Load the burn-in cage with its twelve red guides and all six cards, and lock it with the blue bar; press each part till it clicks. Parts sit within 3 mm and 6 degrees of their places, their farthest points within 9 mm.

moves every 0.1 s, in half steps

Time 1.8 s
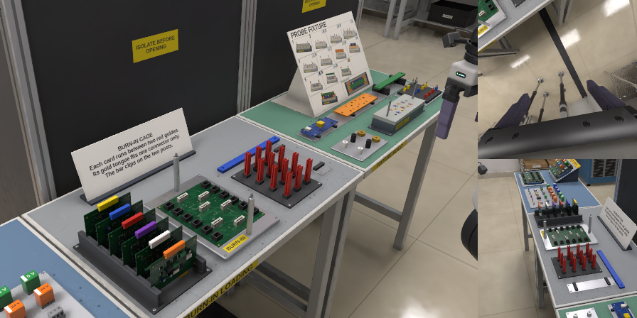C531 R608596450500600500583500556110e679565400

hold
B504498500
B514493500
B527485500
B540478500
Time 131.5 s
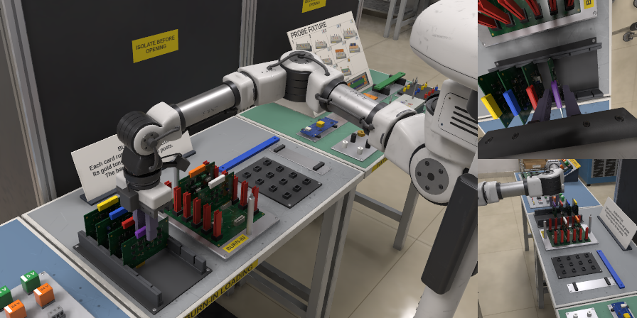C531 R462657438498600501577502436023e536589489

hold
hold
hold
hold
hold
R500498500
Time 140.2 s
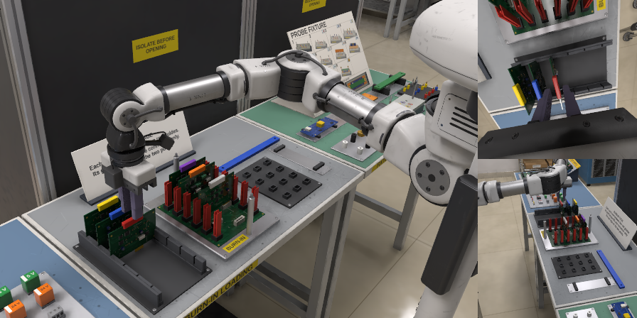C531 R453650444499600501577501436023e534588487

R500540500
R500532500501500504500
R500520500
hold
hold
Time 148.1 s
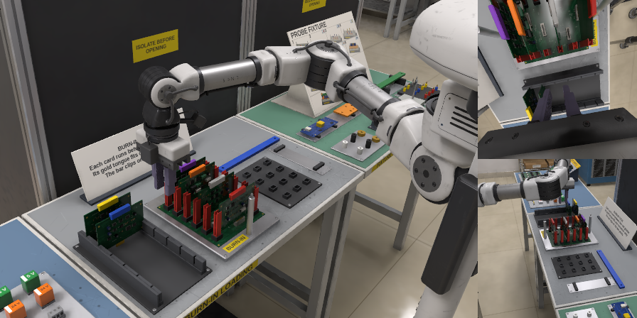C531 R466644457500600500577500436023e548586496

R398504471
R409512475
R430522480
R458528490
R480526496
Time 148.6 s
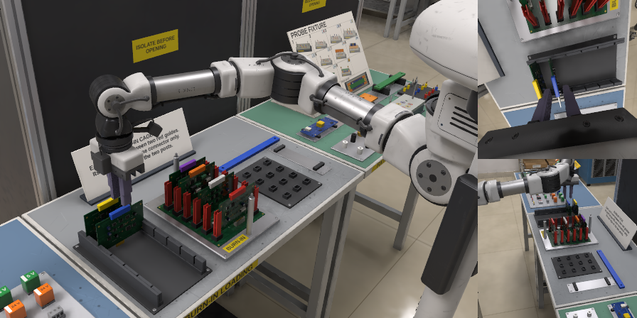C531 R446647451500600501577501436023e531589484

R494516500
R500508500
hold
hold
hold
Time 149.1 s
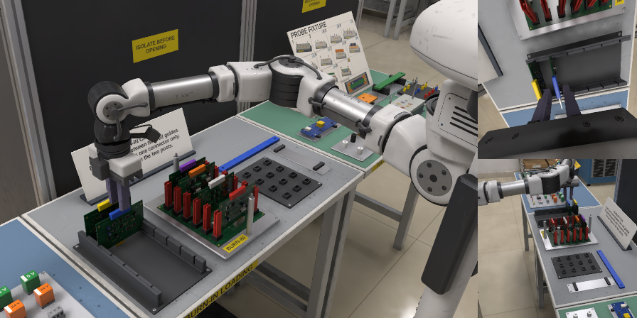C531 R445650451499600501577501436023e531590484

R500518503
R500534503501500501500
R500542503
R500534500501500501500
R500520500
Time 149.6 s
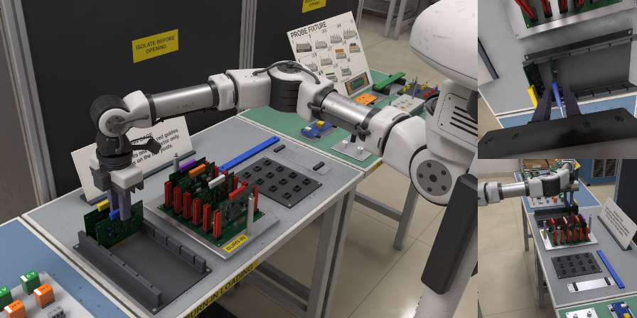C531 R445657451498600501577502436023e531593484

hold
hold
R500500500500500500477
hold
hold
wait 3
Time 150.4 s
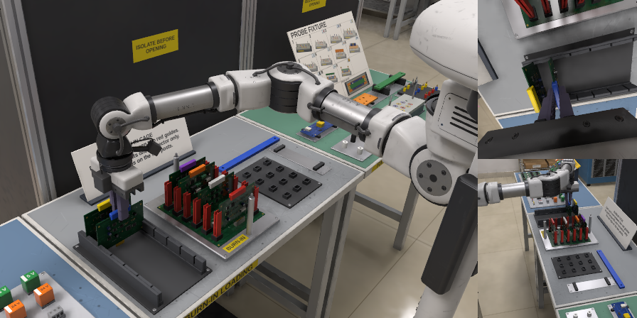C531 R445657451498600502577503436009e531593484

R500496500
R500478500
R501454499
R501422499
R503402500
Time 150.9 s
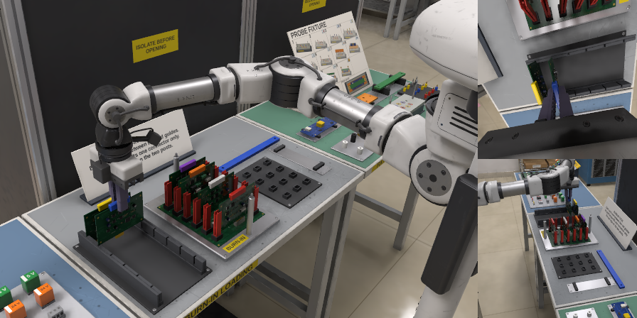C531 R446649451498600502577503436008e531589484

R510398507e510460502
R525412518e523464514
R549438539499500499500
R574462560
R589484570
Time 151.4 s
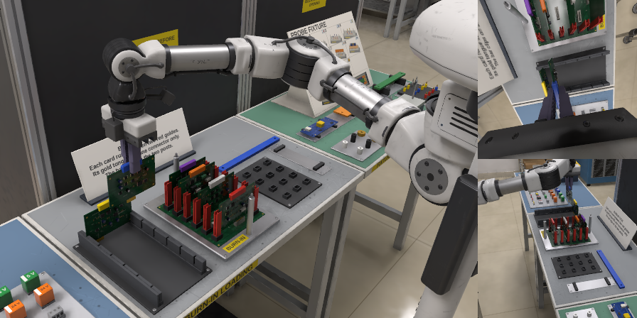C531 R454630458498600501577502436008e540581490

R592496571
R592504571499500499500
R592506571
R593508572
R589510568499500499500
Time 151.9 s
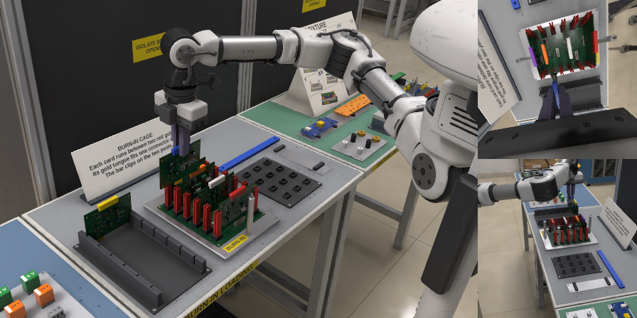C531 R477631476498600501577502436008e565580504

R573520556
R551528540
R527530521
R510524508
R500514500
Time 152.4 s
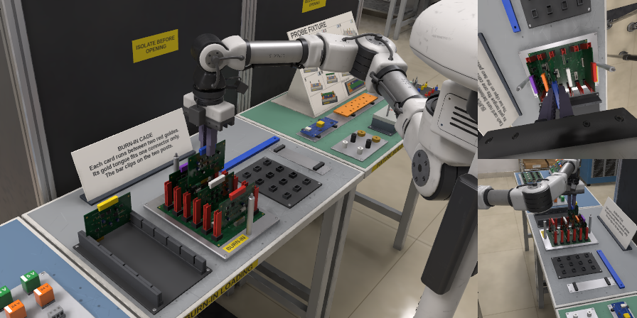C531 R489637485499600500577501436008e577584508

R497508500
hold
hold
hold
R500506500
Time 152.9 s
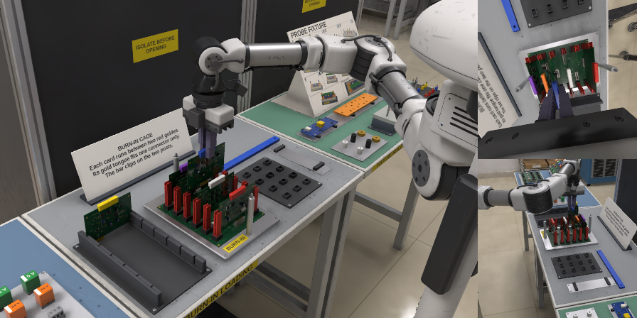C531 R489638485499600500577501436008e577584508

R500514500
R500522500
R500528500
R500544500
R499556501
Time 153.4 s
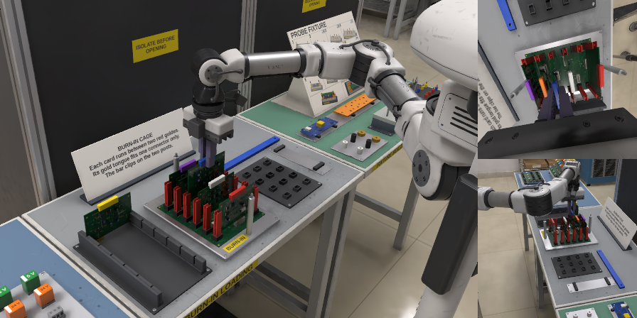C531 R489645485499600501577501436008e577587508

R497558500
R500550500
R500544500
R499540499
R499540499
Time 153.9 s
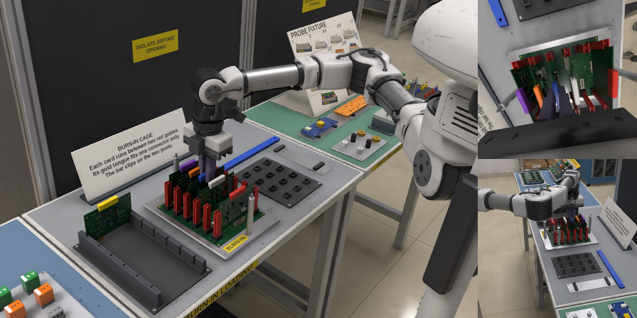C531 R489655485499600501577501436008e577592509

R497544500
hold
R499538499
hold
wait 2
R499524499
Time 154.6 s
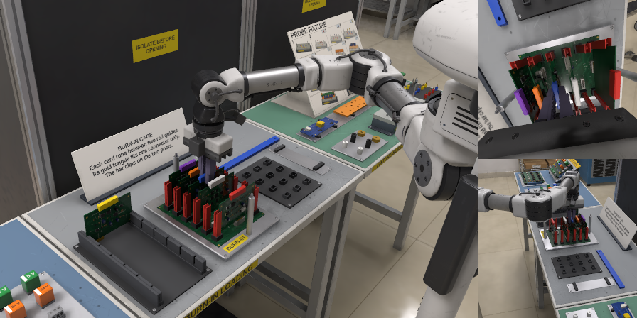C531 R489655485498600501577502436008e577593509

R499512499e497510500
R499504499499500499500
R499496499
hold
R499494499
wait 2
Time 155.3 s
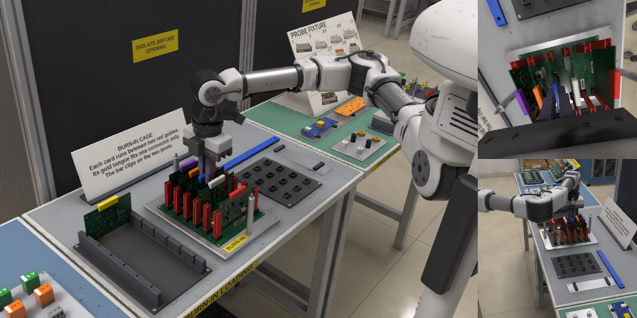C531 R489655485499600500577501436008e577593509

R499494499500500500515
hold
hold
hold
hold
hold
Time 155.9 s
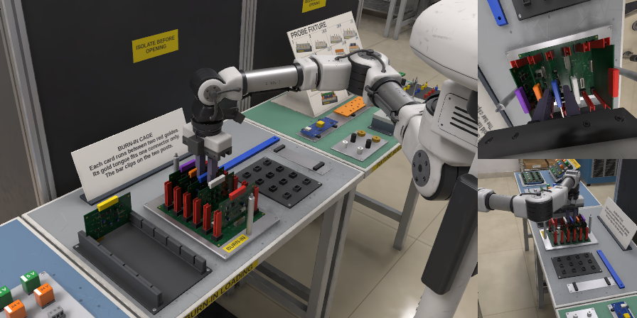C531 R488654485499600500577501436023e577593509

R501490501
R501470501
R489454494
R468450483
R441462468
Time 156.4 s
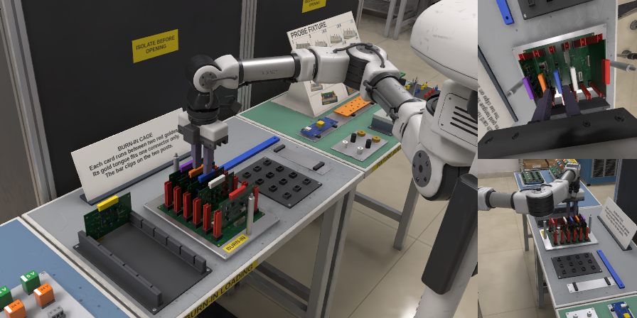C531 R485646483499600500577501436023e574589508

R418478455
R405494449
R399502446
R399504446
R399506446
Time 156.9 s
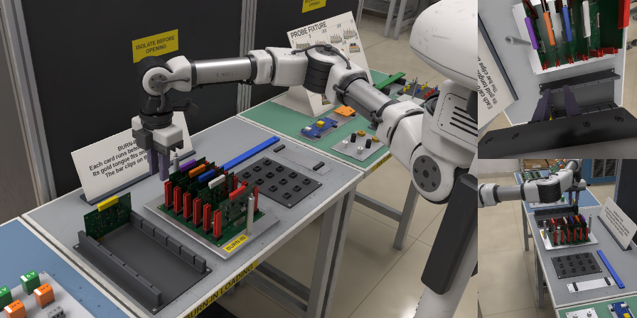C531 R461644470500600500577500436023e550588498

R399506446
R400508447
R410512452
R427518461
R451520477
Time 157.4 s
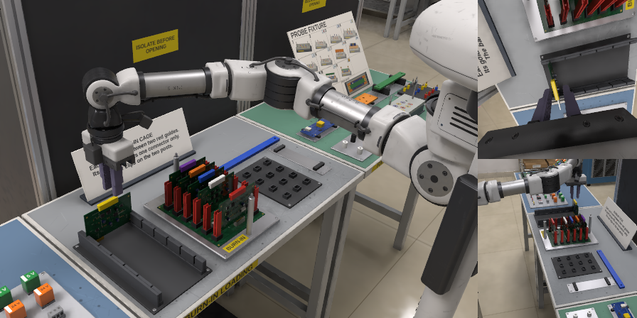C531 R439647458500600500577500436023e529590482

R478520491501500501500
R494516500
hold
hold
R500500500
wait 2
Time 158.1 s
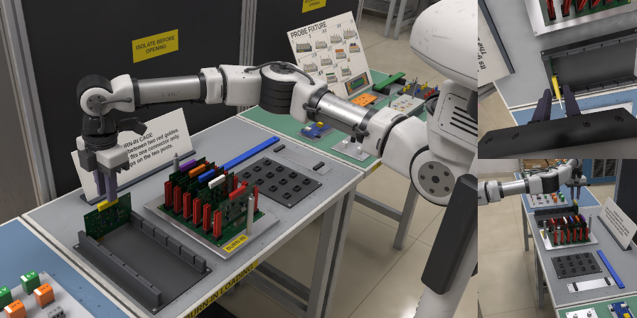C531 R437650458499600500577501436023e526592479

R499518501
R499532501501500501500
R499540501
R499532501503500503500
R500520500
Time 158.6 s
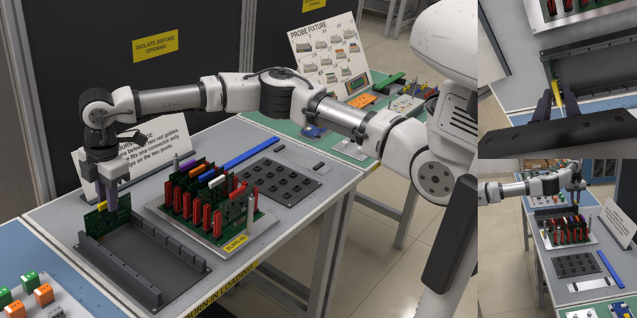C531 R437657458498600502577503436023e526595480

hold
hold
R500500500500500500477
hold
hold
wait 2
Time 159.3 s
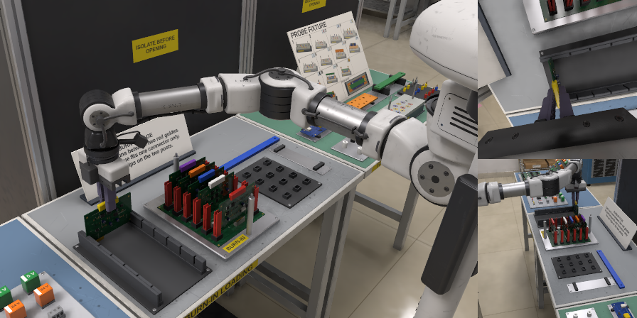C531 R437657458498600502577503436009e526595480

hold
R500496500
R500478500
R500456500
R503428500
R513412502
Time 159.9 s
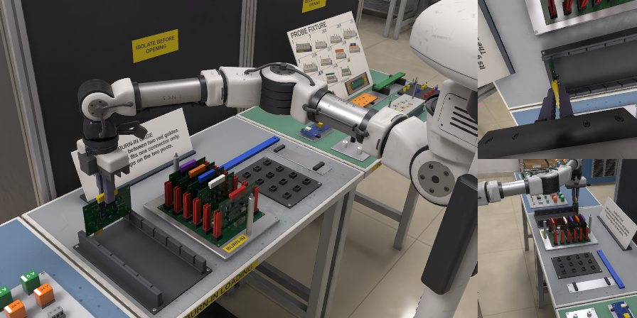C531 R437650458498600502577503436008e527591480

R539412510
R569428519499500499500
R592450527
R604464527e586486567
R609474527499500499500e592492565
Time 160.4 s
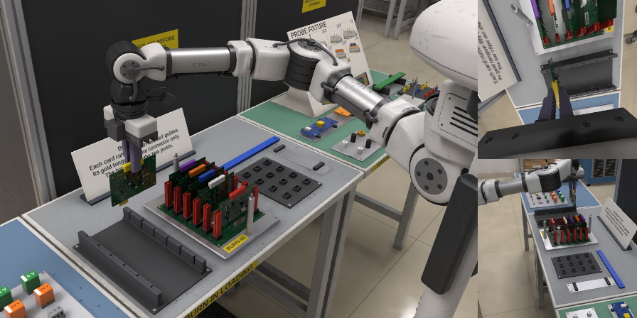C531 R454633463498600502577503436008e541582491

R612478528
R612480528
R612480528
R611480529
R611484529497500497500
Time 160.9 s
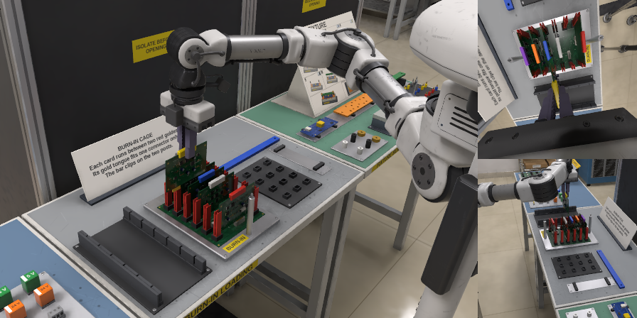C531 R482628470498600501577502436008e566580504

R606498527
R595518524
R563540516
R532552508
R510546502
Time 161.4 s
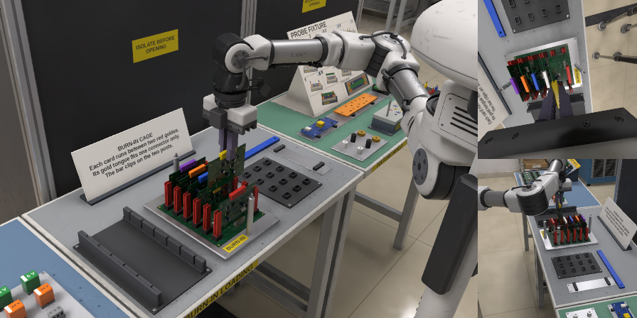C531 R501633475499600500577501436008e585583509

R501530501
R500514500
R500506500
hold
hold
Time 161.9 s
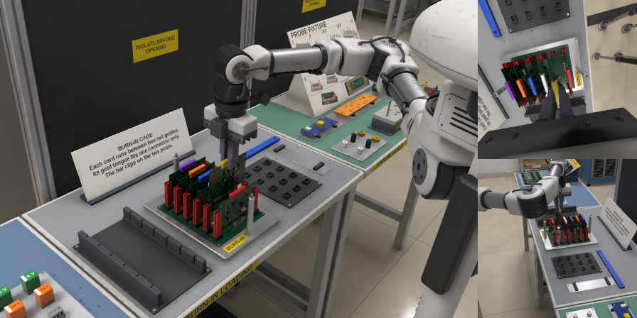C531 R501638475499600500577501436008e586585509

R500500500
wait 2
R499506501
R499512501
R497522500
R499530499
R500544500
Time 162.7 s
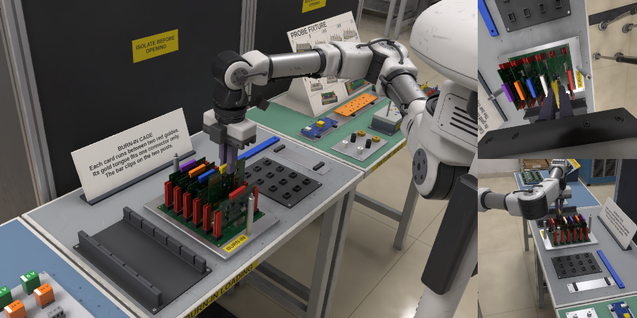C531 R501642475500600500577500436008e585587509

R500556500
R499556501
R500548500
R500542500
R500538500
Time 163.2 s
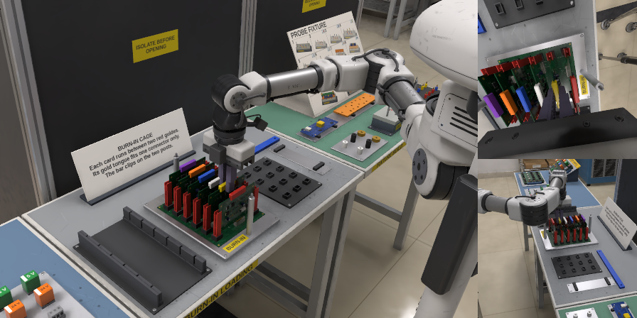C531 R501654475499600500577501436008e585593510

R500536500
R500540500
R500536500
hold
hold
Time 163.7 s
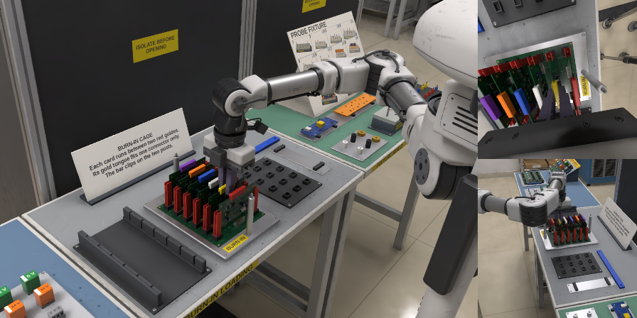C531 R501655475499600501577502436009e585593510

hold
hold
R500522500
R500512500
R500504500
R500496500e500504500
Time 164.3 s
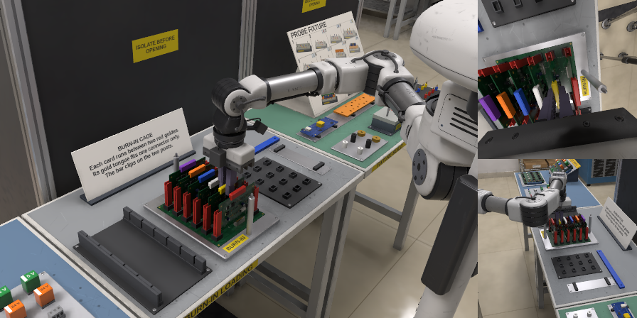C531 R501655475499600500577501436008e585593510

hold
hold
hold
R500496500500500500515
hold
hold
